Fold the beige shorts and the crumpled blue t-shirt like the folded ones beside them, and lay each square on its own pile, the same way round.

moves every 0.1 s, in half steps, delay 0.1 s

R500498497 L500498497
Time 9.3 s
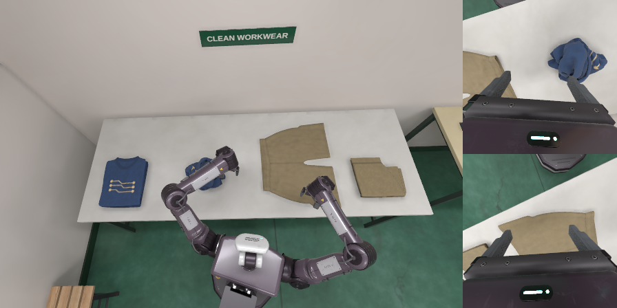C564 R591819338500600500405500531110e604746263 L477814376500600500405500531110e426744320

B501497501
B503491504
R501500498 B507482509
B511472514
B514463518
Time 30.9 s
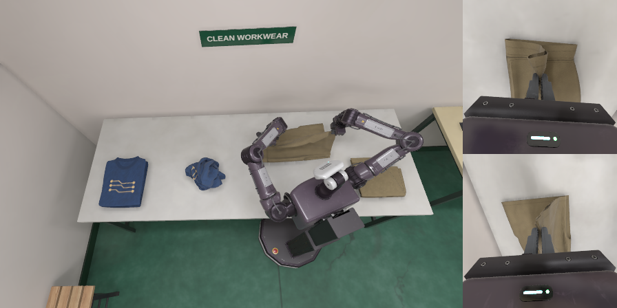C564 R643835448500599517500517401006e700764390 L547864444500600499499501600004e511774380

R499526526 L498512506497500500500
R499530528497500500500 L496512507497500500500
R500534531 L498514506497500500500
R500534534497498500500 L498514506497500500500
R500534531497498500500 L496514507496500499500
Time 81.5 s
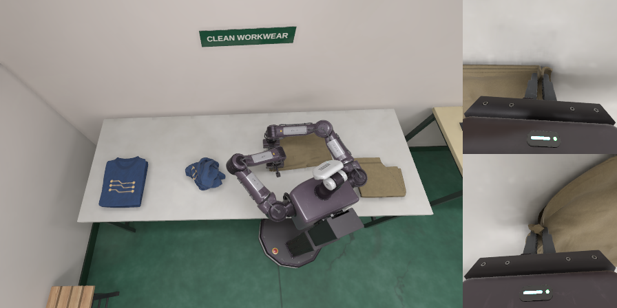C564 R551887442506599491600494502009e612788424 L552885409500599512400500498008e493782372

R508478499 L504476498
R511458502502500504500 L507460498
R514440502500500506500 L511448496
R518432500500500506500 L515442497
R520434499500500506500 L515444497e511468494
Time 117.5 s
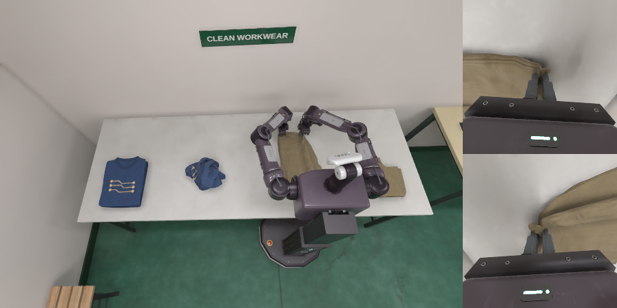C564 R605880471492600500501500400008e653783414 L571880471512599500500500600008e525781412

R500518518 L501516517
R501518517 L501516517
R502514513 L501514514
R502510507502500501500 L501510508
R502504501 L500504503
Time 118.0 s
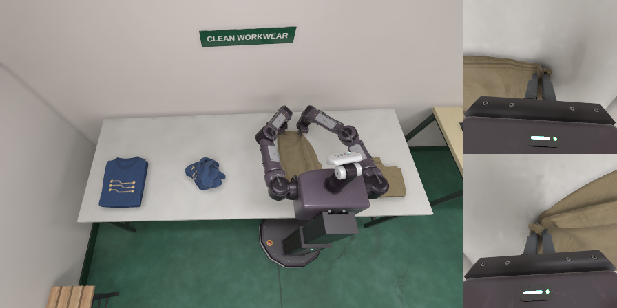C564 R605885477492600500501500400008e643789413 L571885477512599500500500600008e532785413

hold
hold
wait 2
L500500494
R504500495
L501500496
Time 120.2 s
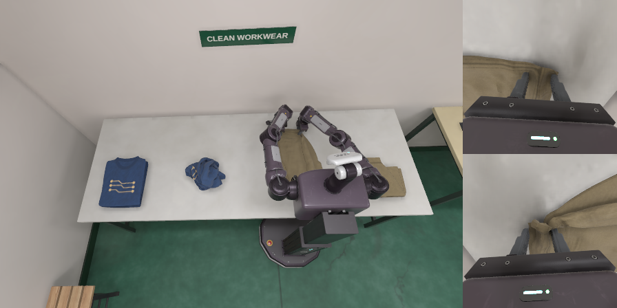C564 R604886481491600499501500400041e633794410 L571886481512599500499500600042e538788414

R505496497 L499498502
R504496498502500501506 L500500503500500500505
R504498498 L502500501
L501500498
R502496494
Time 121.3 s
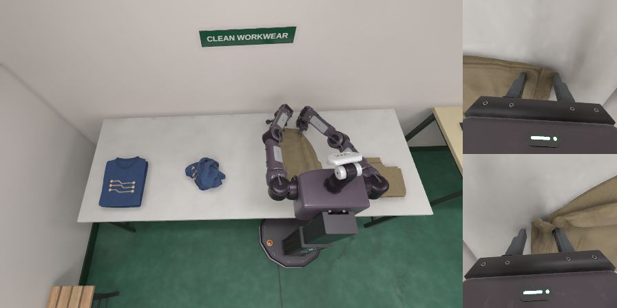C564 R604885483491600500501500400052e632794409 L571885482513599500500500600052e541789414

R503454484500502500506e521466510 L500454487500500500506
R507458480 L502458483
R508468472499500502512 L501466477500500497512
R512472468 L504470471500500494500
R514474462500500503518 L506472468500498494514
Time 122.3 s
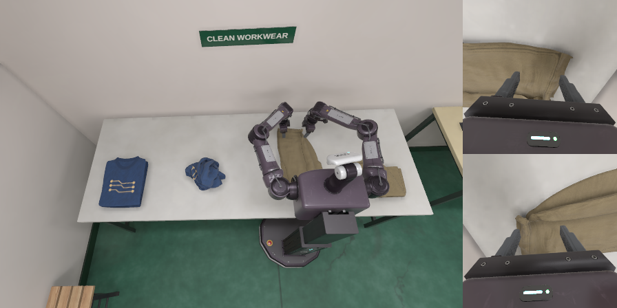C564 R610868468488599501500501400076e664776413 L573868469518598500499500600076e520776410

R533486425499500502506 L512482437501500496506
R538488419499498502500 L515486431498500496500e462494483
R542490415499498504506e574492469 L516490426498500496506e469496484
R543490407 L517490422498500496500e469504484
R544492403499500502504 L518492418500500494504e470504482
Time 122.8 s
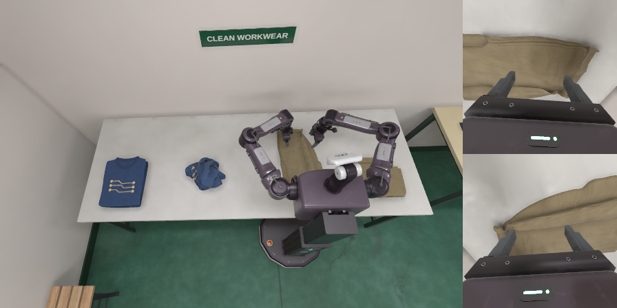C564 R619864448485599501501501400094e687773406 L577864452522598501499500600094e507775405

R540494410499500502500 L515496421
R535498422499500502500 L513496432500500497500
R528500440499500502500 L509498450
R521500457 L504500464498502499500
R511500478 L503500479
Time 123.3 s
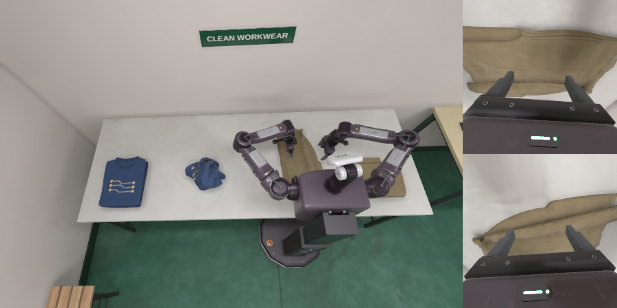C564 R630863425483599501500501400098e705774394 L581863432525597501499499600098e500776400

L501500493498500499503
hold
L498498499
hold
hold
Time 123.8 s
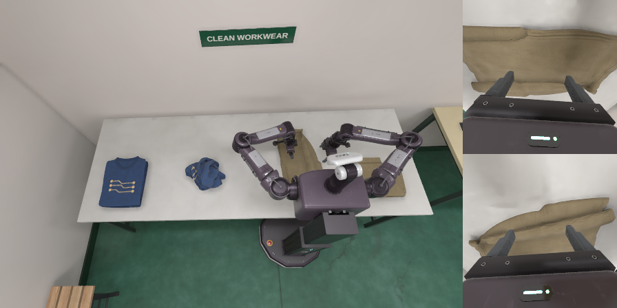C564 R631863423483599500500500400098e707774392 L581863430525597500499500600101e499776400

hold
hold
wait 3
R497498497
hold
hold
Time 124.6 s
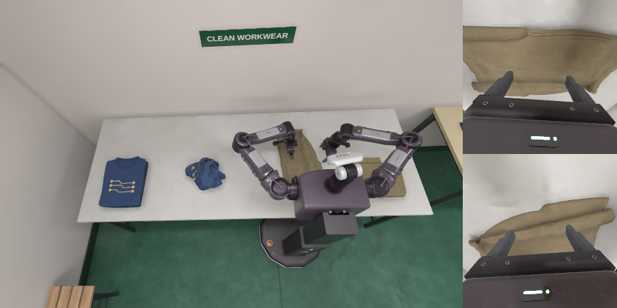C564 R631863423483599500500500400098e707774393 L581863430525597500499500600101e499776400

hold
R501500498 B496500500
B484498501
B469496501
R500494487502500501500 L502494489503500500500 B456495502
B449495502
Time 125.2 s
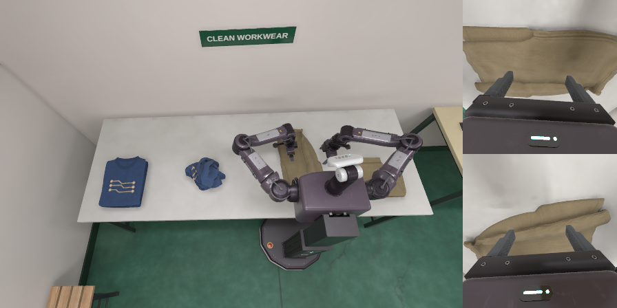C564 R631864418484599499501499400098e707774386 L582864425526597499499501600101e499776392

B450495502
B458496502
B471497502
B487499501
hold
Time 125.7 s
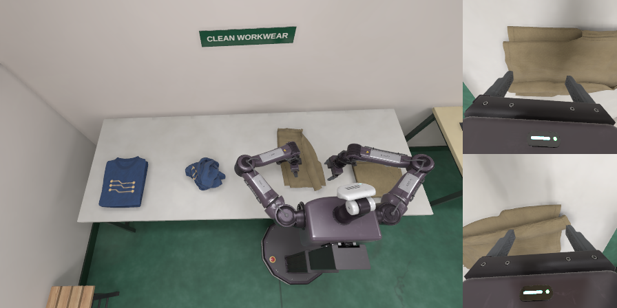C564 R633863391483599501501501400098e709774363 L584863398526597501498499600101e502776368

hold
hold
hold
R501494490
hold
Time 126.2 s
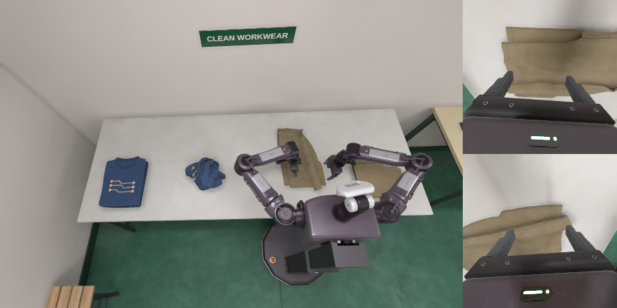C564 R633863392483599500501500400098e709774362 L584863399526597500498500600101e501776367

hold
L499500502
hold
L500500497500500500492
R500506503 L501508493
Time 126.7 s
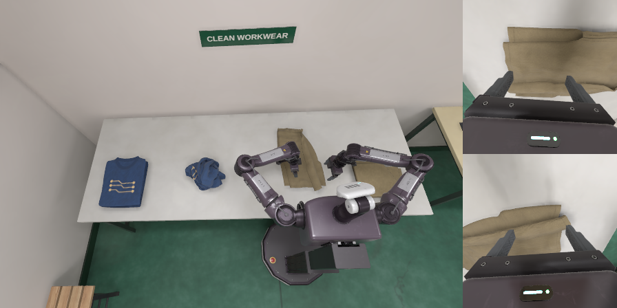C564 R633863392483599500501500400098e709774362 L584863399526597500498500600101e501776367

R501518511 L502520489500500500479
R501532517 L503532487
R501542520 L503542487500502500473
R501548517 L502548489
R501548511 L501548490
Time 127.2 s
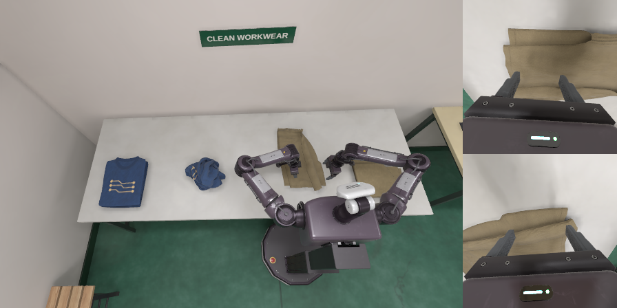C564 R634870395483599500501500400098e708777364 L584870396525597500499500600070e502780368

R500548506502502501500 L501546490501500498500
R500550503 L499544492
R500544500500500500500 L500538494
R500532500e488510511 L500530497e509510505
R498518499 L500516497
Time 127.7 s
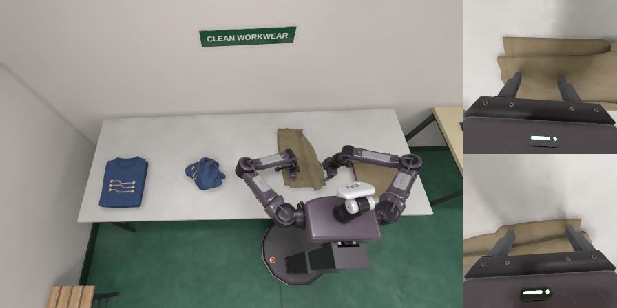C564 R634884398483598500501500400098e705784366 L585883394526597500499500600070e503787368

hold
L500500497
hold
L498498499
hold
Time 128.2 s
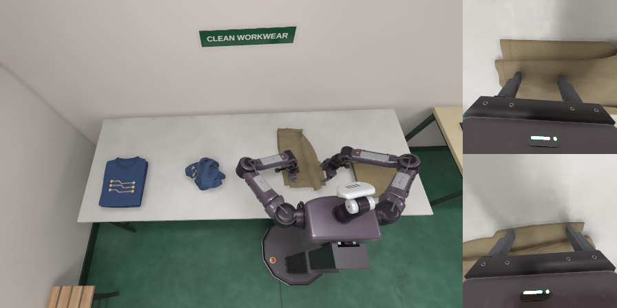C564 R634886398483598500501500400098e705784367 L585885394526597500499500600070e504787369

hold
L500498500
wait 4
R500500497
R500502497 L501502498
hold
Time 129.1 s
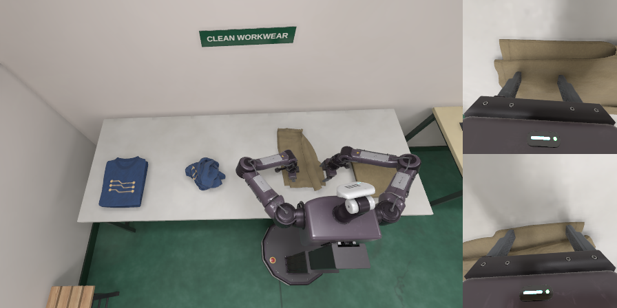C564 R634886398483598500501500400098e705784367 L585885395526597500499500600070e504787369

R498502499 L500502497
hold
L500500497
hold
R500500497 L498500499500502500500
L496502499
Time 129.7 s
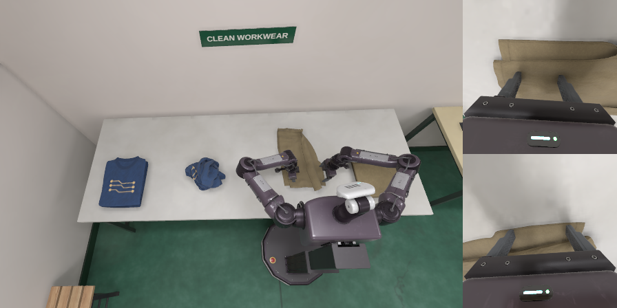C564 R634887398483598500501500400098e704785367 L585886395526597500499500600070e504788369

L492502501500504500500
R500500500 L489500501500504500500
R498502499 L487500502500504500500
R500500497 L486502501500504500500
R500500497500500500503 L486504501500504500500
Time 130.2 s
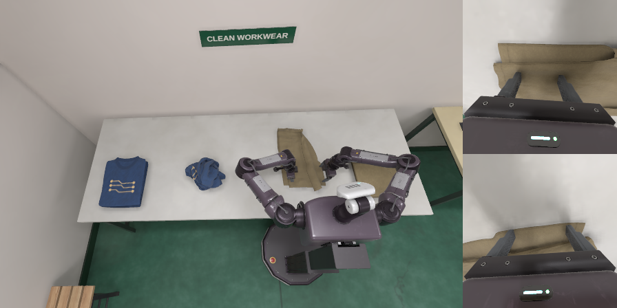C564 R633887398483598500501500400098e704785367 L582886395526597499503500600070e503787368

R500500497500500500503 L486504501500504500500
R500500500500500500503 L485504503502504501500
R500502500500500500497 L485504503502504501500
L487506502500504500500
L489506501
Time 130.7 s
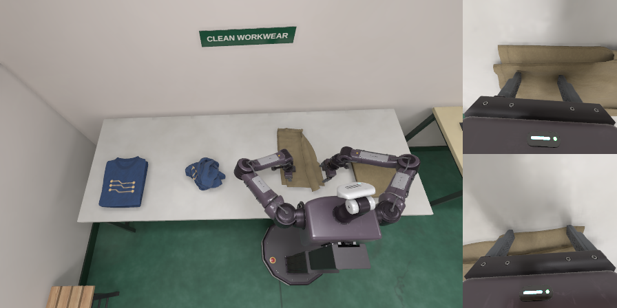C564 R634888398482598499501500400101e704785367 L579887396527596498507500600070e501787367

R498500499501500498508 L490504499500502503500
L494504498
hold
hold
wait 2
R500492500
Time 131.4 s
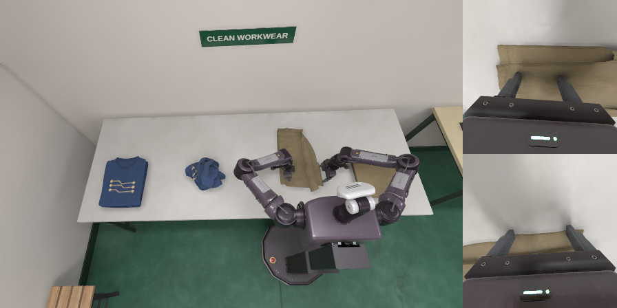C564 R633888398483599500501500400099e704785367 L578887397526597498508500600069e501787367

R497488500
R492486503
R489488506500500497500
R485492508500500494500
R479496509501500493500
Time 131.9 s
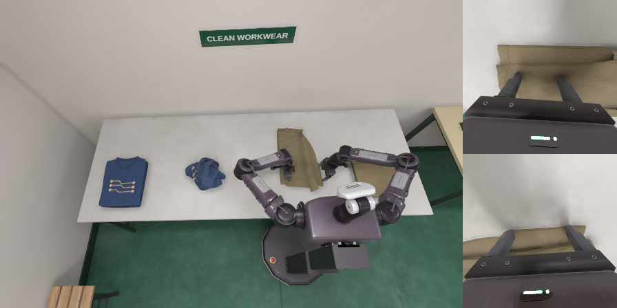C564 R632885399484599500501500400099e703784368 L578887397526597498508500600069e501787367

R477498512501500490500
R480498511501500490500
R485500508501500493500
R492502506500500494500
R497508503
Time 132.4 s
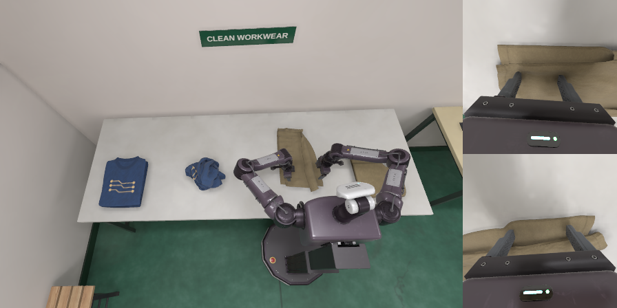C564 R627885402492600500501500400099e694784374 L578887397526597498508500600069e501787367

R502510501 L498502499
R503506500
hold
hold
hold
R498502499
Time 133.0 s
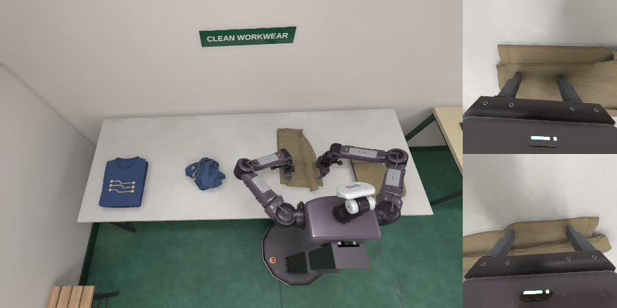C564 R627887403493600500501500400099e692785375 L578887397526597498508500600069e501787367

R498504499
R500504497
R500504497
R500506497
hold
R500506497 L500502497
hold
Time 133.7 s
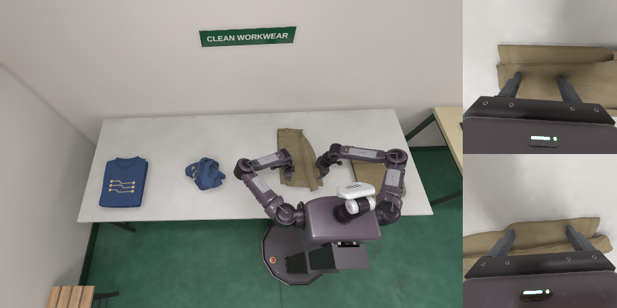C564 R627888403493600500501500400099e692785375 L578887397526597498508500600069e501787367

hold
R503508497
R505508497
R510506498
R515508497
R518508497
R520508496
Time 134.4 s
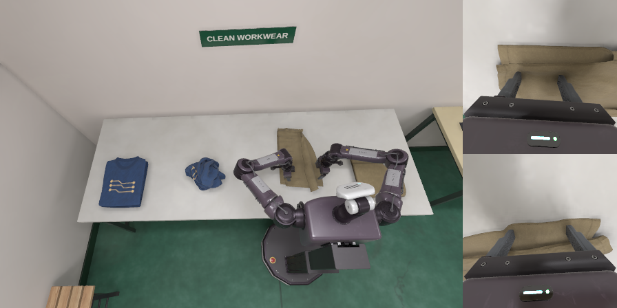C564 R628888403492600500501500400099e693785374 L578887397526597498508500600069e501787367

R521508494
R522510495
R522510495
R524510494
R524510494
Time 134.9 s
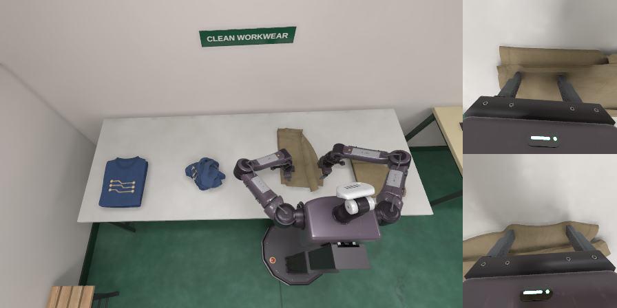C564 R631888403491600500501500400099e696785373 L578887397526597498508500600069e501787367

R525510495
R525512495
R522512495
R522512495
R522512495
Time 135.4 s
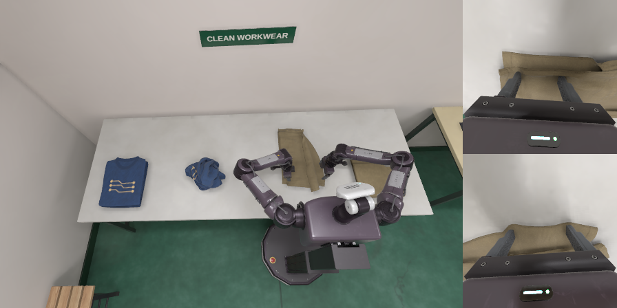C564 R634888402491600500501500400099e698785371 L578887397526597498508500600070e501787367

R520510496
R517510496
hold
hold
hold
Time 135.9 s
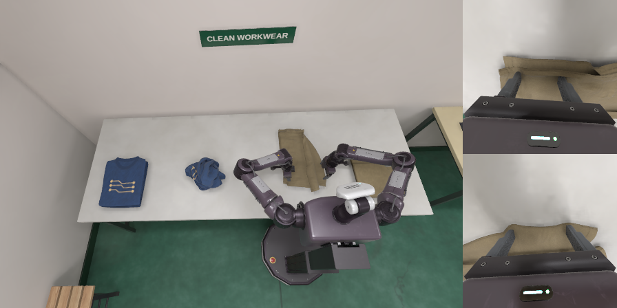C564 R636888403491600500501500400099e700785370 L578887397526597498508500600070e501787367

R505490497
R510480495
R503464497 L500502497
R495456496
R482466493501500498500
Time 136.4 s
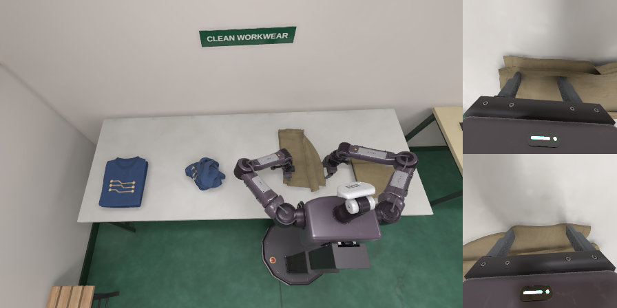C564 R637882402492600500501500400099e701783370 L578887397526597498508500600070e501787367

R468486488
R450496481500500497500
R434496475500500497497
R424496472500500497500e440500533
R421498472e436500532
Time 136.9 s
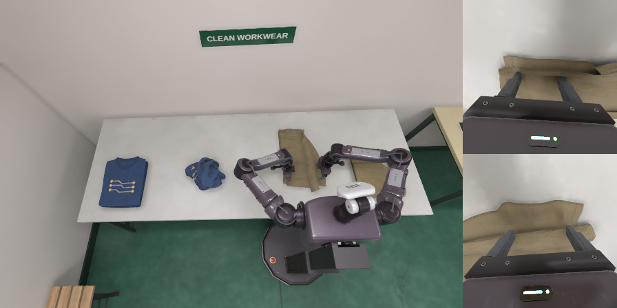C564 R624879398494600500500500400099e694782374 L578887397526597498508500600070e501787367

R426498476
R435500481500500497500
R451510487
R466522494
R480528499
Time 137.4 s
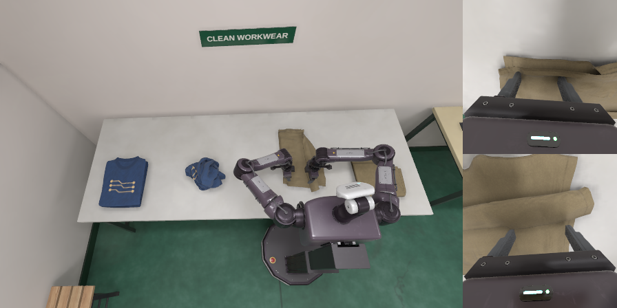C564 R606880393496600500500500400096e677783381 L578887397526597498508500600070e501787367

R491528498 L500502497500500500500
R498516499
R498504499
hold
hold
R506498500
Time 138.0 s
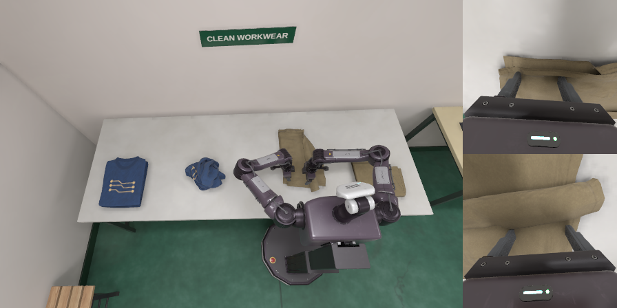C564 R604885393496600500500500400096e673787381 L578887397526597498508500600070e501787367

R511498499
R514498499500500503500
R518498500
R526498501501498498500
R531498500501500496500
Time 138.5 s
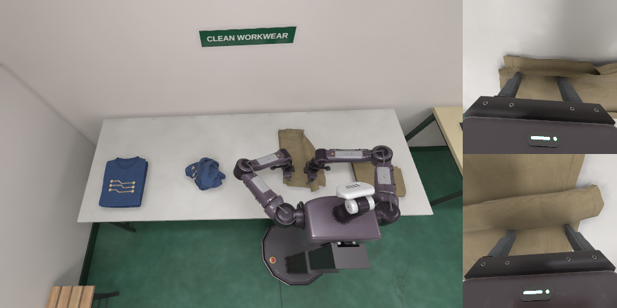C564 R607885393495600500500500400096e677787380 L578887397526596498508500600070e501787367

R535498499499500492497
R537498497499500486500e489486504
R538498499500500482500
R538498499502500483509
R539500497500500482500e485484505
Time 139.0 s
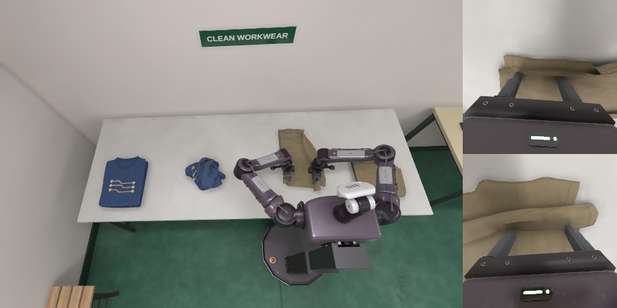C564 R617884394505600500501500400095e678784380 L578887397526597498508500600070e501786367

R538498499500500482500e476474506
R537498500500500484500e489478504
R537498500501500490500e500486500
R537500497500500494500e514498496
R537500497e524498494
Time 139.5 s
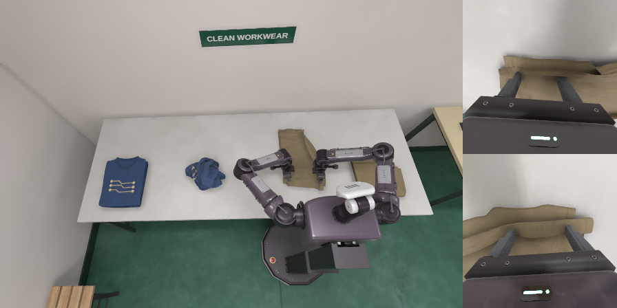C564 R627884394520598500501500400095e675779381 L578887397526596498508500600070e501786367

R535498499
R534498500
R534500497
R534498497
R534498497
